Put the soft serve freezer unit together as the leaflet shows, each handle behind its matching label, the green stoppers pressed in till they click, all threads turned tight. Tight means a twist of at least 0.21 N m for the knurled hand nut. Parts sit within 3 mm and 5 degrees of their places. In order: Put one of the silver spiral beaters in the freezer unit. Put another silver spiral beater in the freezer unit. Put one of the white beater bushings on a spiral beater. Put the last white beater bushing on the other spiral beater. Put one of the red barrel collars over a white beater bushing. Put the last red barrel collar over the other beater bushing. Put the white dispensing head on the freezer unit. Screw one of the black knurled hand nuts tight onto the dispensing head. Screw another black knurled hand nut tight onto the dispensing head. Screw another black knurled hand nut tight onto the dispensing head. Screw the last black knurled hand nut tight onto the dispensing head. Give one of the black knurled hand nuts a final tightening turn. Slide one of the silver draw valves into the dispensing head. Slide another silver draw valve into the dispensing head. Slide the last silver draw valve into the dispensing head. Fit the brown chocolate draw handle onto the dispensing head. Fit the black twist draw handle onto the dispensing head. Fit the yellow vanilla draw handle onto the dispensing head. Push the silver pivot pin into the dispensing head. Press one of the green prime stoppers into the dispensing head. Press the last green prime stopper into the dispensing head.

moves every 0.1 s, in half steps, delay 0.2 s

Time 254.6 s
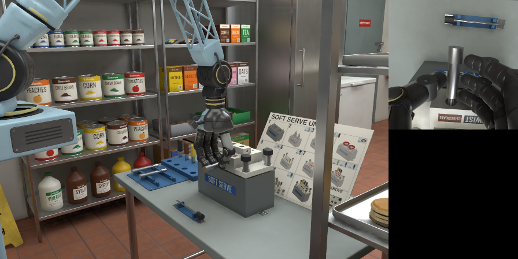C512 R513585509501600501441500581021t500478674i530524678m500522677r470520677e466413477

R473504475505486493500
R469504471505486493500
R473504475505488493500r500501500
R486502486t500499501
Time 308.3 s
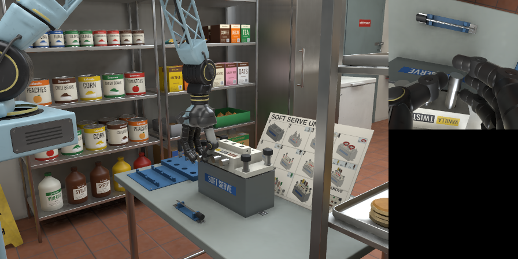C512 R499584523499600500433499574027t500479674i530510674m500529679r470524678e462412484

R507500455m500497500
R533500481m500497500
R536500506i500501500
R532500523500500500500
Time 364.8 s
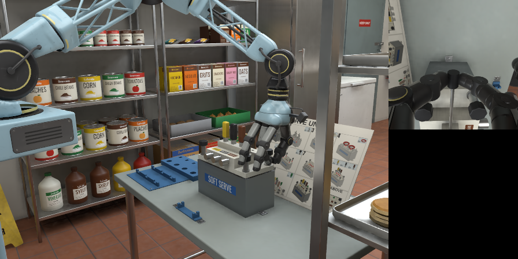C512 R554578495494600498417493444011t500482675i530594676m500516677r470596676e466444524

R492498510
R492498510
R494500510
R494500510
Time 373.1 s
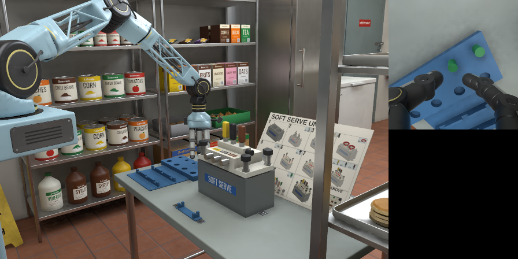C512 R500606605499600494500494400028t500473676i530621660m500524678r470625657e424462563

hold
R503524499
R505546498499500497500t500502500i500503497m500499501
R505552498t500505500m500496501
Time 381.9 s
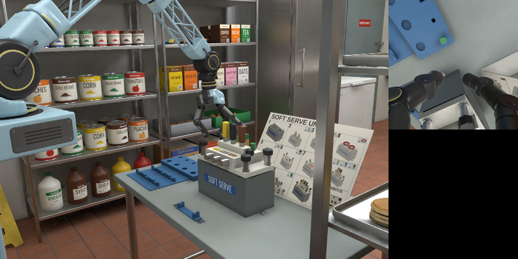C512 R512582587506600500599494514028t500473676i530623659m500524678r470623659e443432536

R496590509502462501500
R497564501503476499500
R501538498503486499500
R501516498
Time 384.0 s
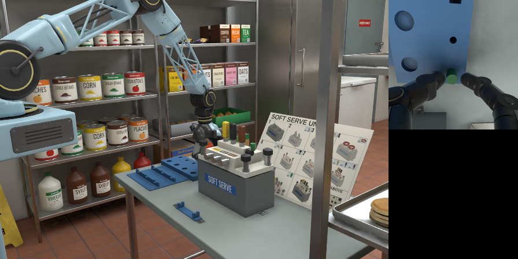C512 R508615593505600504582494557020t500477676i530622660m500520678r470622660e455453541

Rt500510496i500501499m500483493r500501499
Rt500520491i500498502m500468484r500498502
Rt500528486i500494505m500459476r500494505
Ri500492506r500492506
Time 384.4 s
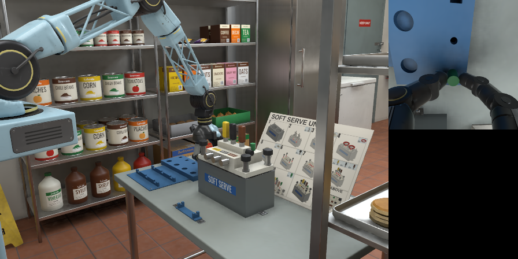C512 R508616593505600504582494557014t500480676i530621660m500517678r470621660e456454541

Ri500492506r500492506
Rt500527487i500493505r500494505
Ri500493504r500493504
Ri500494504r500496503
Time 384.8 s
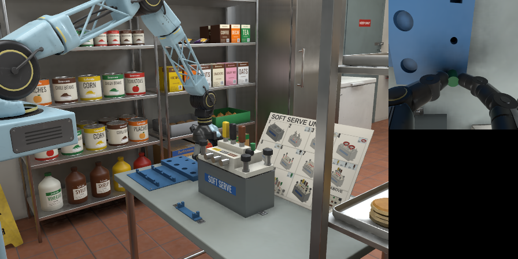C512 R508616593505600504582494557011t500481675i530613667m500516677r470613667e456454541

R499498502i500495503
Ri500494503
Ri500497502
Ri500497502
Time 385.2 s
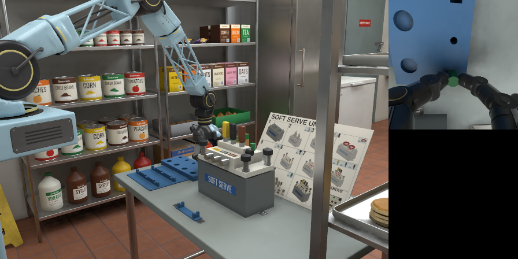C512 R508616593505600504582494557011t500482675i530606671m500516677r470606672e456454541

Ri500497501
R500488500500498500500i500499500
R500466500500496500500i500499500
R501432498500486500500i500497501
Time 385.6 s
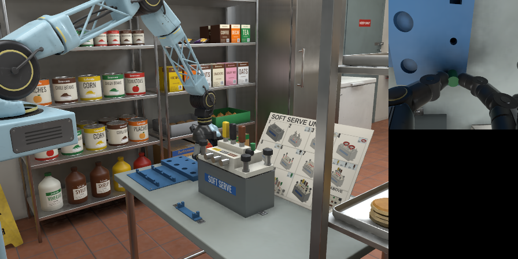C512 R508616593505600504582494557011t500482675i530600674m500516677r470608671e455454541

R502400494500472500500
R506378490500458500500i500496502
R508370484500448500500
R513370473499440502500
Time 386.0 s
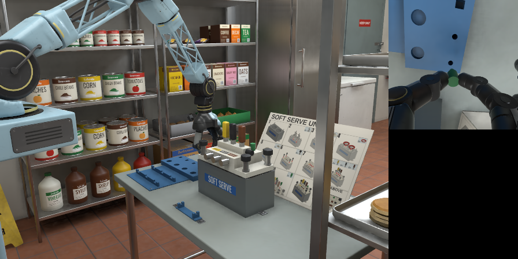C512 R508600593505600505573493568011t500482675i530597675m500516677r470608671e454444536

R522374459497434501500
R531388443497428501500
R538408429499422502500
R549434412499424502500
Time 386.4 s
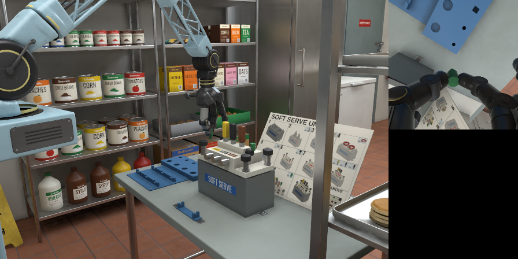C512 R511574587503600506538493592011t500482675i530595676m500516677r470608671e455427520

R558458396499430502500
R561478388499438502500
R562492385499442502500
R555506397499444502500
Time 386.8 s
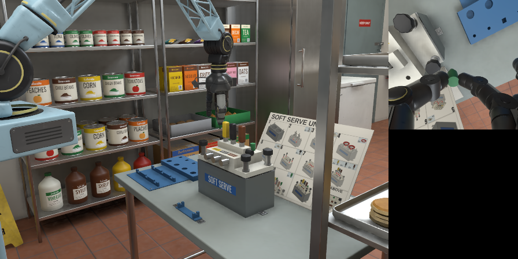C512 R521562568500600507486493599011t500482675i530595676m500516677r470608671e461418499

R541524424499446502500
R524534456497456501500
R512534481498468499500
R504520495500482500500
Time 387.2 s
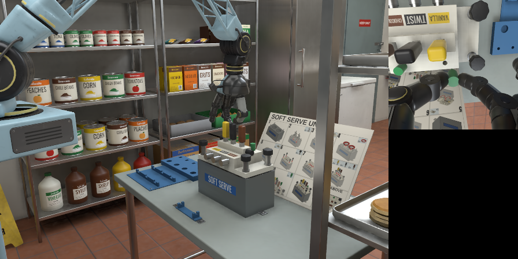C512 R531564550496600506449493586011t500482675i530595676m500516677r470608671e470419483

hold
R500502500
hold
hold
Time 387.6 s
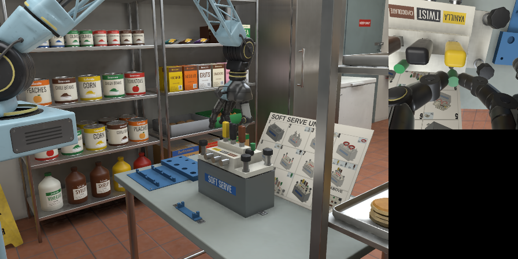C512 R532568548495600505440493580011t500482675i530595676m500516677r470608671e474423481

R500502500
R500506500
R500510500
R500512500
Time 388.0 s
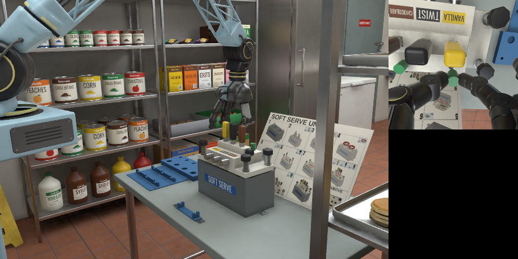C512 R532568548496600505440493580011t500482675i530595676m500516677r470608671e474423481

R499512497
R498512499
R500512500
R500512500
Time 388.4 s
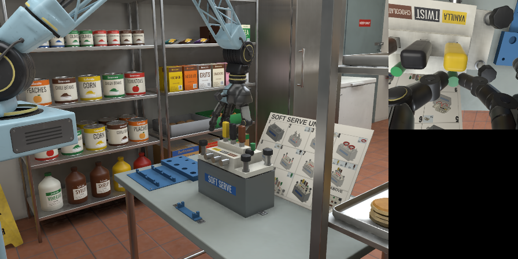C512 R532570548496600505440493580011t500482675i530595676m500516677r470608671e475424482

R501512498
R498512499
R500512500
R500512500
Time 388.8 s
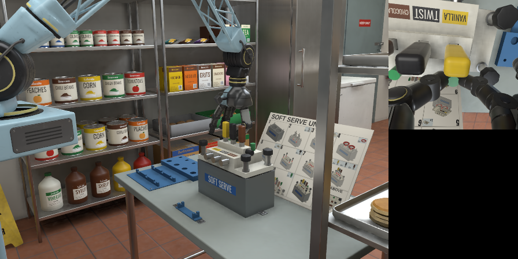C512 R532573548496600505440493580011t500482675i530595676m500516677r470608671e476425482

R500510500
R500510500
R500512500
R498514499
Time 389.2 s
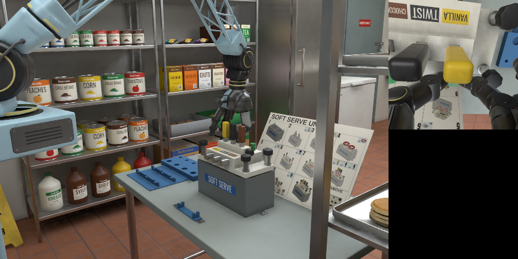C512 R532575548496600505440493580011t500482675i530595676m500516677r470608671e477427483

R498518499
R498522499
R498526499
R498526499
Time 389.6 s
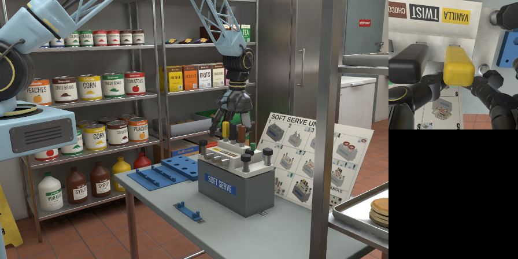C512 R532576548496600506440493580010t500482675i530595676m500516677r470608671e477427483

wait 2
R497516501t500517493i500499500m500472487
R497510501t500504499i500499500m500493498
R497508501t500499500i500501500m500499500
Ri500501500m500500501
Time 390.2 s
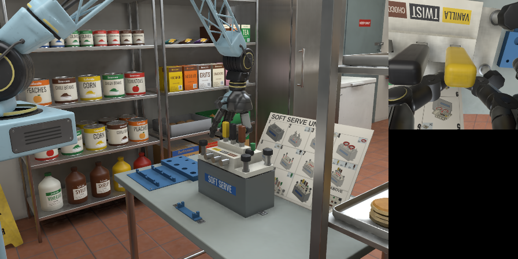C512 R532576548496600506440493580011t500482674i530595676m500516677r470608671e478427483

Rm500500499
Rt500500499m500500499
Rt500497500m500503499
R498500499t500496500m500504500
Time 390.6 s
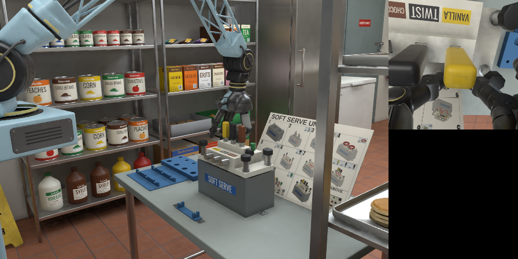C512 R532577548496600505440493580015t500480675i530596676m500518678r470608671e478428483

R498482499t500495500m500503500
R498460499
R498426499t500498501i500512493m500501501r500507495
R493402495t500497501i500520488m500504501
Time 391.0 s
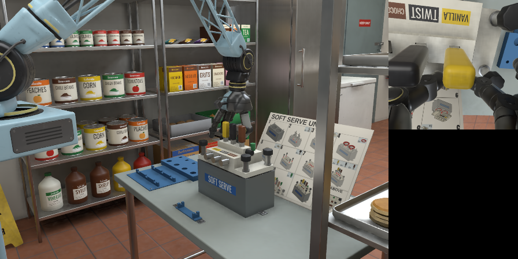C512 R532576548496600505440493580021t500477674i530596676m500522677r470608671e477427483

R482392486t500493501i500520487m500508501r500513490
R468396477t500490501i500516489m500510500
R462414472t500489501i500511492m500510500r500509492
R462434472i500507494r500505495
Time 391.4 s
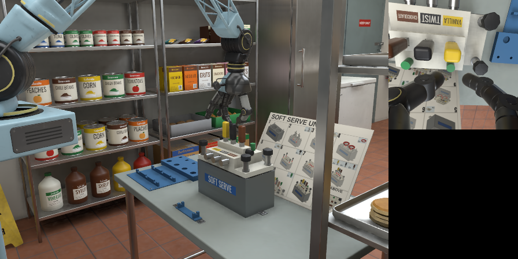C512 R530558547496600506440493580029t500473675i530613666m500525678r470615666e469417478

R469458479r500504496
R482474486i500503497r500503497
R491488495i500505496r500503497
hold
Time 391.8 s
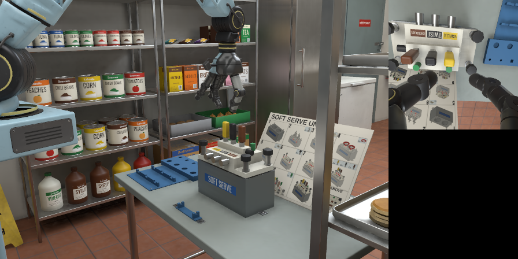C512 R523543542496600506440493580048t500463676i530621660m500535678r470619662e459406472

Ri500503497r500503497
Rr500503497
Rr500503497
Rr500504496
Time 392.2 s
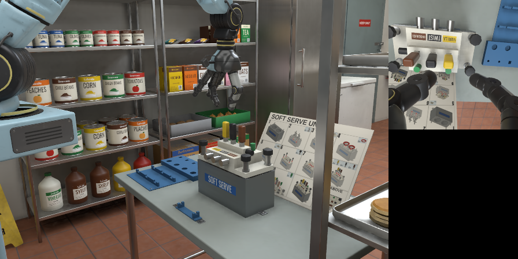C512 R522542541496600505440493580049t500463676i530625657m500535678r470617663e457405471

hold
Rr500506495
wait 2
Rr500505496
Rr500505496
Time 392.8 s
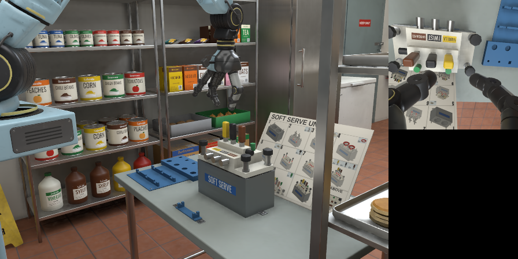C512 R522542541496600505440493580049t500463676i530625657m500535678r470617663e457405472

R498500499r500505496
Rr500504496
Rr500503497
hold
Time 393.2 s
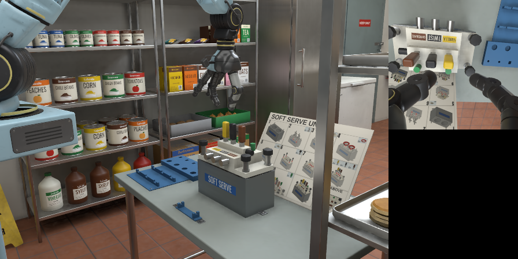C512 R521542541496600505440493580049t500463676i530625657m500535678r470622659e457405471

hold
hold
hold
hold
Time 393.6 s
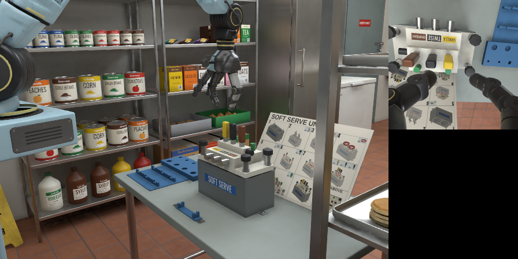C512 R521542541496600505440493580049t500463676i530625657m500535678r470623659e457405471

done
